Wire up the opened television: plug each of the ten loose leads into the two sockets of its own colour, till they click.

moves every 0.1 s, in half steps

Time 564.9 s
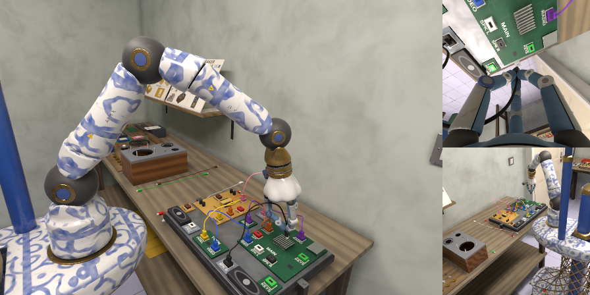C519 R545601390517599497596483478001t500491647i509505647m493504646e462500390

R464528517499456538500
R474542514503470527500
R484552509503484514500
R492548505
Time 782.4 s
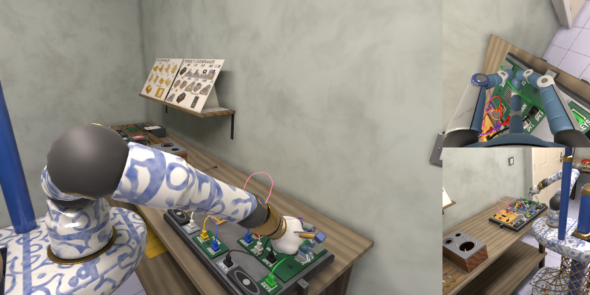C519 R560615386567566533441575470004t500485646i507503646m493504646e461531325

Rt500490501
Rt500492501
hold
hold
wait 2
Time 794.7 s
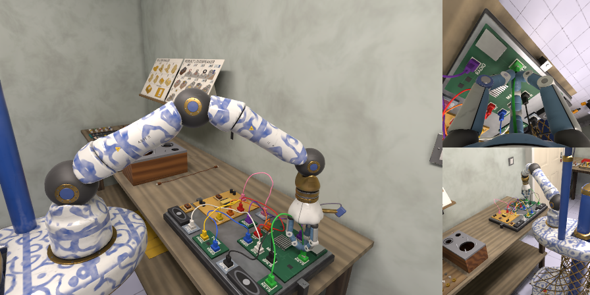C519 R563623397503600497436499423001t500489647i505504645m493504646e486527402

R509504488525504520500i493496496
R508504490522504516500i493496497m502499499
R502504494503504503500i493495498m503499499
R497504503486502491500m504498499
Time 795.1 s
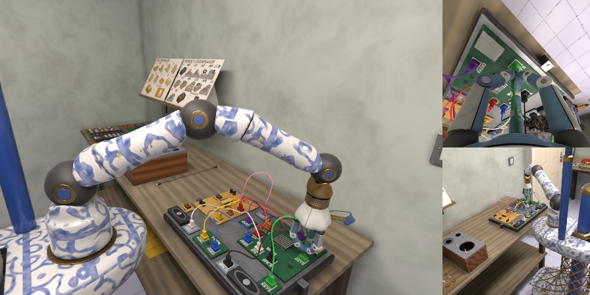C519 R563623395497600504434501425000t500489648i505503645m494503646e490532395

R498502506487500489500i494495499m505498499
Ri494496498m503499499
R501504498i495498498m502500499
Ri498501499m502501498
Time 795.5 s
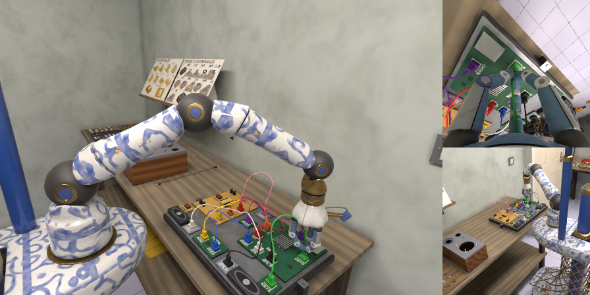C519 R563623395500600500434501425001t500487648i505501646m493502646e488529398

Ri500502499m503502498
Rm502501498
Rm502500499
hold
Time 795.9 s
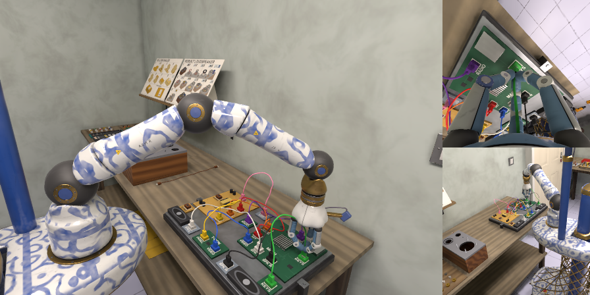C519 R563623396500600500434501424001t500489648i506503645m493504645e488529398

Rm502499500
hold
hold
R500504500m503499499
R500508500m504499499
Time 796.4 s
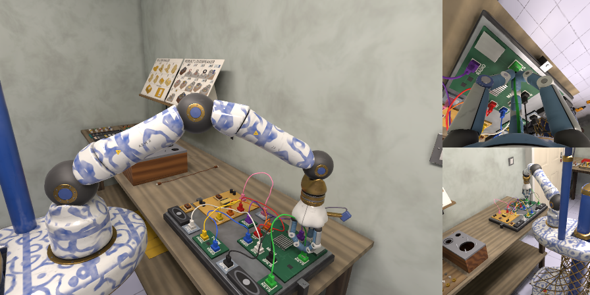C519 R563623396500600500434501424001t500489648i506503645m494503646e488529398

R500512500i499499500m505498499
R500516500
R500520500499502502500i499499501m506499499
R500522500i498499501
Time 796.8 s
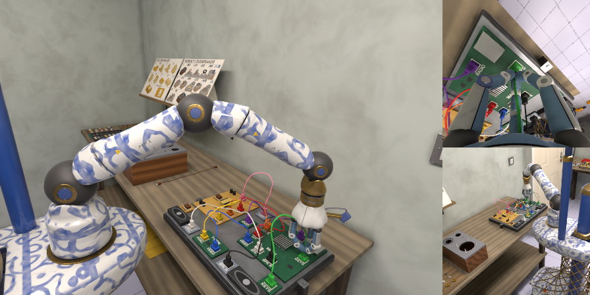C519 R563623396501600500434501425000t500489648i506503645m495502645e488530398

R500524500
R500524500i499501500m500502500
R500526500i499502499m500503499
Rt500505498i499503499m500505499
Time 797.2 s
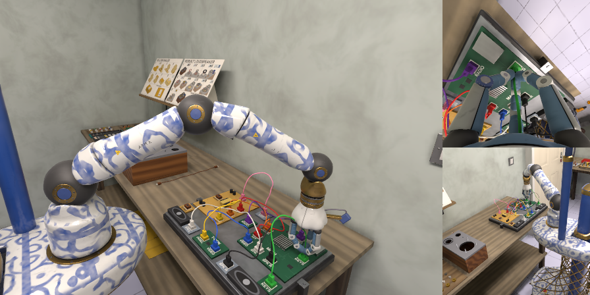C519 R563624395501600500434501425000t500489648i506503645m494502645e488530398

R499526502t500507498m500505500
Rt500509497i499502501m501505501
Rt500510496i498501502m502504502
R498520499t500510496i498499500m504502501
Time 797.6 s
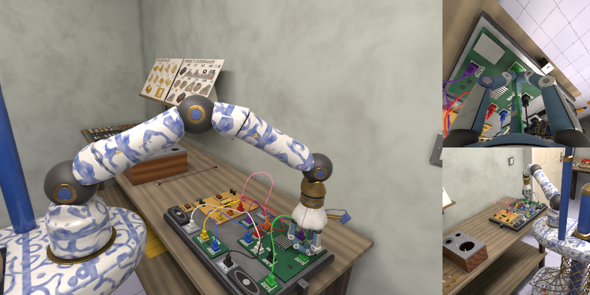C519 R564625396501600500434501425000t500491647i506505644m494505644e488530398

R498514499t500510495
R498508499t500511495
R500502500t500511494m503501500
R500498500t500511493
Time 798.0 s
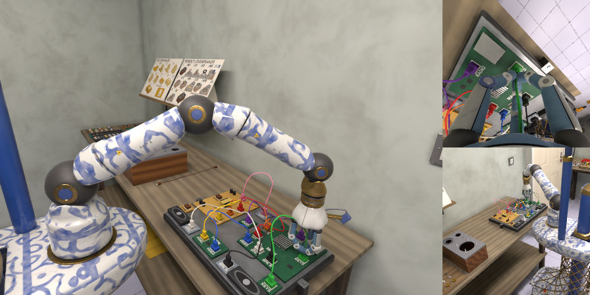C519 R564624396500600500434500425000t500492647i506506645m495505645e488531398

Rt500510493
Rt500508494
Rt500504497
Rt500502499m503501500
Rt500495499i507503502m497505500
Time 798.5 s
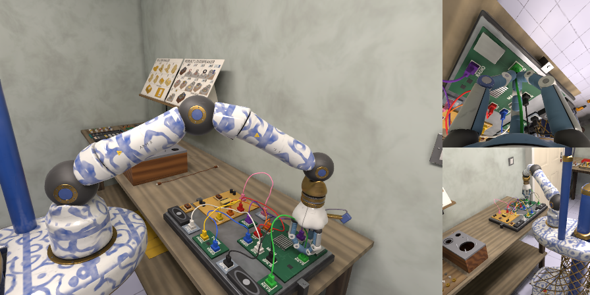C519 R564624396500600500434500425000t500491647i506506645m495505645e488531398

Rt500494499i506502501
Rt500494499i506502500m496504499
Rt500493501i506502501m494501500
Ri505502501m492501501
